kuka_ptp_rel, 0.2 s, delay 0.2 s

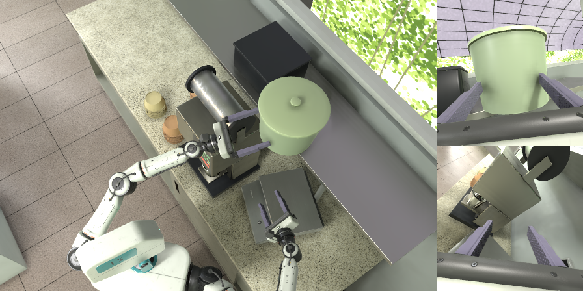R joints 55 130 -60 124 -4 28 -116, 417 -418 1196, 85 40 -35, 52 -58 62, 80. L joints 116 -15 -83 43 0 4 -71, 557 -331 1523, 38 -88 29, -92 -40 0, 128. Torso joints 397. Camera -201 -311 2799, 46 8 -89, 19 -98 1

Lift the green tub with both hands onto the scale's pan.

R: PTP_REL {A1 -1.06, A2 1.56, A3 6.56, A4 -3.62, A5 0.20, A6 3.25, A7 3.94}
L: PTP_REL {A1 0.02, A2 0.03, A3 -0.01, A4 0.10, A5 0.01, A6 -0.06, A7 0.01}
